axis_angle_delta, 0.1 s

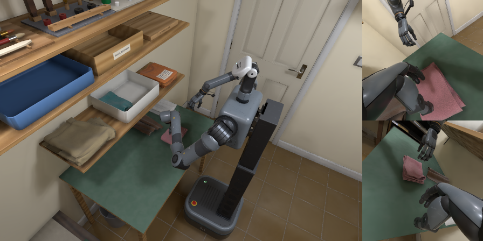R 431 -351 95, 1 0 -100, 54 84 0, 36, tips 17 20 124, 26 73 124, 6 73 124, -15 73 121. L 467 -24 110, -1 9 -100, -7 99 9, 61, tips 17 -8 124, 27 -85 125, 6 -86 124, -16 -86 121. Base. Camera -58 998 1365, 29 -64 -71, -88 -47 7

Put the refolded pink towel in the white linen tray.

right position: -0.1 -0.5 0.0; rotation: 0.00 0.00 -1.00 2.0; gripper: 3.7; thumb: 0.0 0.0 0.0; index: 0.0 0.0 0.0; middle: 0.0 0.0 0.0; ring: 0.0 0.0 0.0
left position: 0.2 -4.3 -1.0; rotation: 0.14 -0.23 -0.96 2.6; gripper: 6.1; thumb: 0.0 0.0 0.0; index: 0.0 0.0 0.0; middle: 0.0 0.0 0.0; ring: 0.0 0.0 0.0
